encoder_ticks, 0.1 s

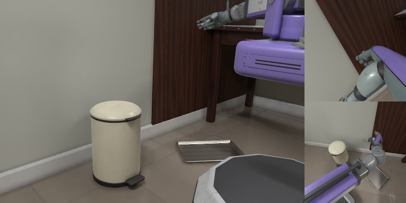R joints 44 87 30 69 -50 -7, 629 -301 774, 65 63 -43, 71 -70 6, 93, tips 15 -10 122, 21 103 119, 4 105 123, -13 105 119, -28 101 98. Torso joints 368. Camera -247 886 787, 68 -67 -29, -69 -72 3
2550,3038,30,2832,1476,1964,93,15,-10,122,21,103,119,4,105,123,-13,105,119,-28,101,98,368

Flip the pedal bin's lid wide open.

2551,3043,29,2828,1473,1970,93,15,-10,122,21,103,119,4,105,123,-13,105,119,-28,101,98,342
